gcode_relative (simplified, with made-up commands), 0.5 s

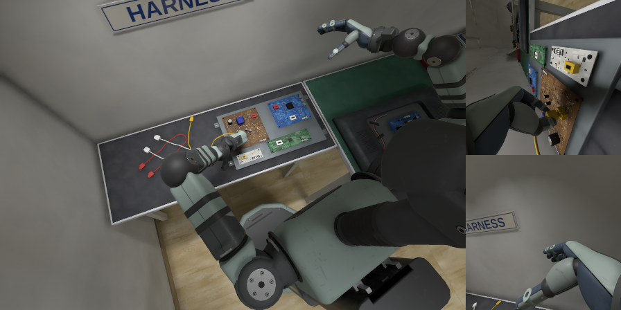R 480 -306 457, 36 80 -48, 93 -36 9, 81, tips 13 -10 103, 18 89 104, 3 90 105, -11 90 102. L 512 -29 52, 59 -16 -79, 24 97 -2, 4, tips 13 -28 105, 13 -51 106, 6 -38 53, -8 -37 47. Base. Camera 163 221 985, 29 -19 -94, -53 -85 1

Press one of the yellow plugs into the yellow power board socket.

T2 G91 G1 X1.2 Y-1.2 Z0.0 A0.0 B0.0 C0.0 S0.0
T2 M100 (thumb) 0.4 -4.1 -2.0
T2 M100 (index) 1.0 3.6 -2.7
